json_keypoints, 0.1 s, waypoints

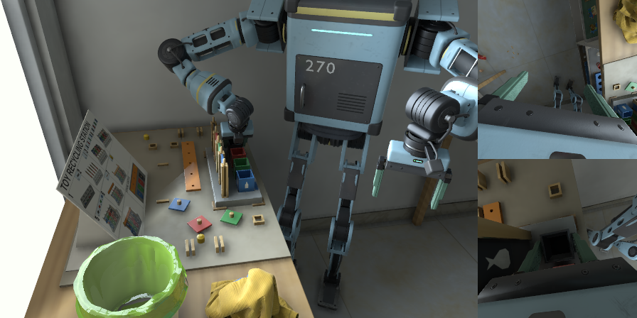R 147 -325 77, -43 -25 -87, -51 86 0, 58. L 535 227 269, 0 0 -100, 0 -100 0, 110. Base. Camera 1264 110 771, -79 -30 -54, -35 94 1
{"right": {"points": [198.0, -294.7, 181.7, 166.6, -358.3, 77.3, 126.7, -291.2, 77.6]}, "left": {"points": [534.8, 227.1, 388.7, 534.8, 162.1, 268.7, 534.6, 292.1, 268.7]}, "base": [0.0, 0.0, 0.000]}

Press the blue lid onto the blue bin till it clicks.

{"right": {"points": [199.0, -295.3, 211.3, 166.1, -358.6, 107.2, 127.2, -290.9, 107.6]}, "left": {"points": [534.7, 227.2, 388.9, 534.8, 162.2, 268.9, 534.6, 292.2, 268.9]}, "base": [-0.5, -0.8, 0.000]}
